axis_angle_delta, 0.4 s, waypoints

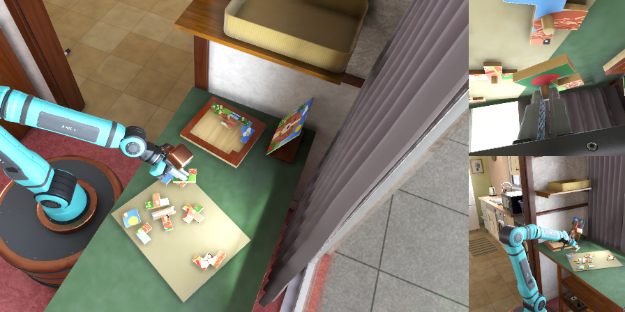R 610 18 92, 75 -9 -66, 11 99 -1, 7. Camera 783 -594 1239, 0 54 -84, 99 13 8

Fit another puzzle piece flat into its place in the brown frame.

position: 0.7 15.8 0.1; rotation: 0.01 -0.02 -1.00 22.4; gripper: 0.0
